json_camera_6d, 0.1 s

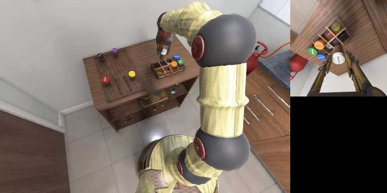R 127 -311 860, 10 14 99, -96 -26 13, 44. Camera 1535, 0 -47 -88
{"arm": {"position": [0.127, -0.311, 0.860], "rotation": [-0.274, 0.956, -0.103, -0.956, -0.259, 0.135], "gripper": 0.044}}

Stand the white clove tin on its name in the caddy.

{"arm": {"position": [0.161, -0.319, 0.863], "rotation": [-0.332, 0.940, -0.084, -0.934, -0.314, 0.172], "gripper": 0.037}}
